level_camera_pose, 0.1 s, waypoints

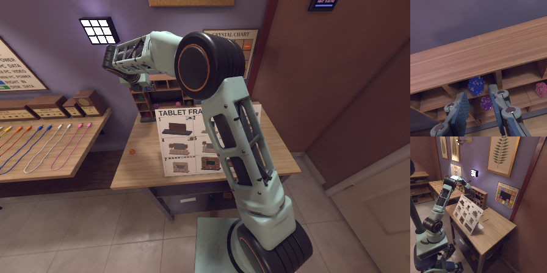R -292 354 645, -9 70 71, 99 0 13, 31. Base. Camera 587, 0 74 67, 100 0 0
R427588411491570571599500513031 B500500500

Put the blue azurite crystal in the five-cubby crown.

R427589408492579561599500513031
